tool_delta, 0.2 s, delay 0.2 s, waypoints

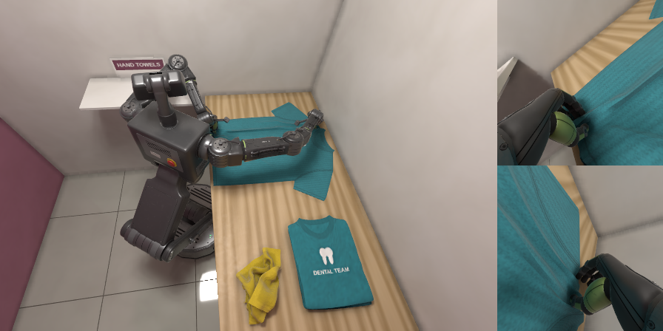R 476 1004 1017, 45 89 9, -10 -4 99, 32, tips 15 23 124, 21 70 125, 4 70 125, -12 67 122, -28 69 109. L -120 1006 930, 10 100 2, 2 2 -100, 17, tips 16 -33 123, 21 -64 125, 4 -66 124, -13 -62 121, -27 -64 109. Base. Camera 1020, 6 82 57, 100 -7 0

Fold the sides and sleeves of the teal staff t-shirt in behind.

R503499506501500499468t504533489i500480495m500489498r500495500l501495500 L499501504500500500508t499507502i500498502m500500502r500494500l500496500 B500500501
